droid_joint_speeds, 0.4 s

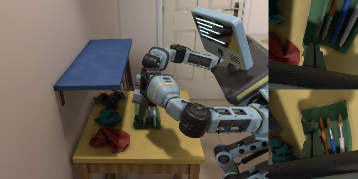R joints 143 20 -87 85 -92 92 -25, 624 -69 67, 24 1 -97, -97 1 -24, 2. L joints 140 25 -83 88 86 -95 -27, 624 106 65, 24 1 -97, -97 -1 -24, 2. Torso joints 176. Base. Camera 561 1156 715, 8 -90 -44, -100 -6 -5

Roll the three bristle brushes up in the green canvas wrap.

[0.02, 0.02, 0.01, 0.06, 0.01, 0.02, 0.04, 0.97, 0.01, 0.02, 0.01, 0.07, 0.00, -0.01, 0.05, 0.97, 0.000, 0.000, 0.000, 0.000]
